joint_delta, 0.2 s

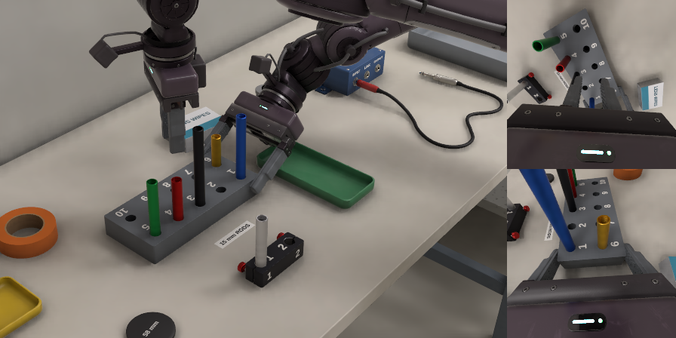R joints 73 -8 -109 40 -15 34 -113, 579 241 23, 0 85 -53, 100 0 0, 100. L joints 110 40 -123 67 -77 22 -4, 590 346 129, 0 -1 -100, 87 -50 0, 30. Torso joints 710. Camera -100 997 728, 53 -63 -57, -76 -65 2

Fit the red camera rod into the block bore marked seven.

R501501501502499500501490 L534569494554479482476500
